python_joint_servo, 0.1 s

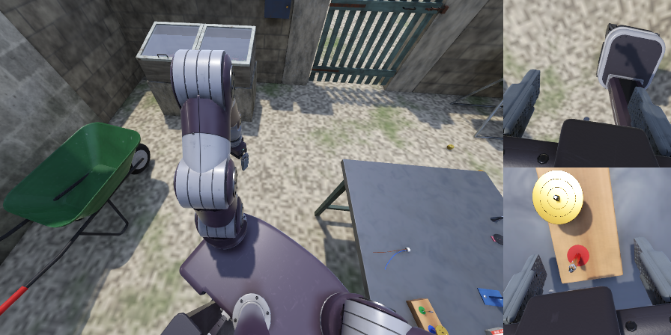R joints 75 66 29 49 21 48 -136, 233 -609 887, 22 23 -95, 70 -71 -1, 94. L joints 36 3 32 117 0 28 -36, 294 355 1107, 0 0 -100, 0 -100 0, 94. Torso joints 860. Base. Camera -4 40 1722, 43 33 -84, 61 -80 0
right.servo_j([1.314, 1.154, 0.503, 0.861, 0.375, 0.834, -2.374])
right.gripper.move(0.094)
left.servo_j([0.623, 0.058, 0.554, 2.038, 0.001, 0.494, -0.624])
left.gripper.move(0.094)
torso.move(0.860)
base.move(0.000, 0.000, 0.000)

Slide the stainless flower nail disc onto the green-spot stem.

right.servo_j([1.301, 1.212, 0.501, 0.827, 0.391, 0.806, -2.374])
